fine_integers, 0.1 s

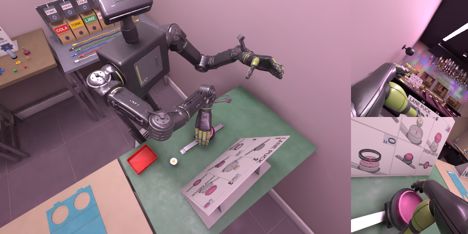R 443 -2 66, 1 0 -100, 53 -85 0, 96, tips 15 -19 119, 21 113 120, 4 113 122, -13 114 117, -28 111 98. L 546 223 351, 40 -92 0, -85 -37 -38, 96, tips 15 12 123, 21 -106 124, 4 -106 125, -13 -107 122, -28 -104 102. Base. Camera 627 -401 870, -38 39 -83, 78 63 -6
44326,-151,6645,30165,8648,81,9600,1468,-1885,11925,2077,11260,12049,360,11260,12180,-1253,11447,11696,-2842,11065,9771,54561,22279,35081,13646,-13408,17723,9600,1503,1197,12309,2111,-10563,12424,396,-10617,12530,-1256,-10692,12153,-2814,-10436,10223,0,0,0

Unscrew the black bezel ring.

44345,-84,6675,30087,8884,76,9331,1463,-788,12396,2079,9965,12526,358,10129,12505,-1253,10305,12142,-2791,9963,10495,54577,22338,35060,13652,-13412,17724,9600,1502,1195,12310,2112,-10562,12425,396,-10616,12531,-1257,-10692,12153,-2815,-10435,10223,16,4,1
